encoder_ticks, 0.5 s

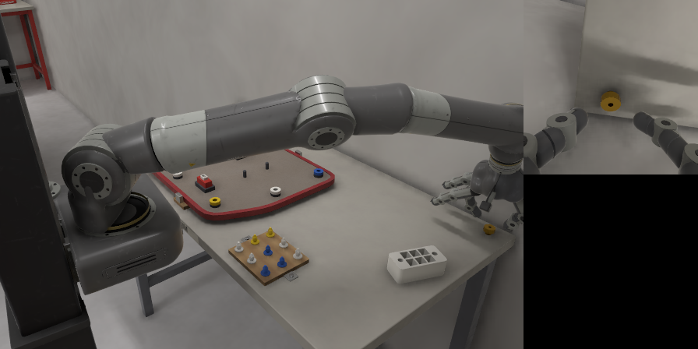R joints 35 71 33 40 -36 69 -145, 843 -274 913, 33 14 -93, -29 96 4, 49, tips 0 -37 176, 30 124 157, 0 35 179, -30 124 157. Torso joints 762. Base. Camera -54 -757 1516, 44 76 -48, 86 -51 -2
2448,2857,2422,2503,1633,2833,394,49,0,-37,176,30,124,157,0,35,179,-30,124,157,762,0,0,2048

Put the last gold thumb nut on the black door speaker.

2448,2871,2422,2510,1637,2809,402,31,0,-28,176,30,125,157,0,24,178,-30,125,157,762,0,0,2048
